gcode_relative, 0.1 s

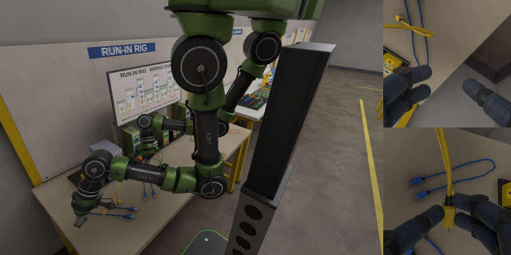R 422 197 208, 14 59 -80, 93 19 30, 7, tips 0 -11 144, 12 13 146, -12 14 147. L 345 450 243, 41 -7 -91, -41 87 -26, 32, tips 0 25 145, 12 -24 146, -12 -24 146. Base. Camera -173 591 843, 50 -71 -50, -80 -60 5

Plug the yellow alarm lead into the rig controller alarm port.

T1 G91 G1 X0.0 Y0.0 Z0.0 A0.0 B0.0 C0.0 S0.0
